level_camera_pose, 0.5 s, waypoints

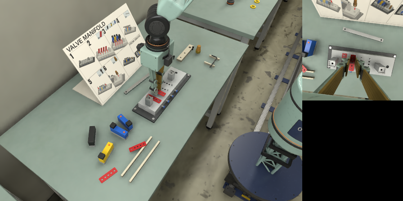R 24 781 702, 0 100 0, 56 0 83, 21. Camera 1733, 0 78 63, 100 0 0
R506695425500600500556500583021

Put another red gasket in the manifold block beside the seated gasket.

R506697425500600500556500583015
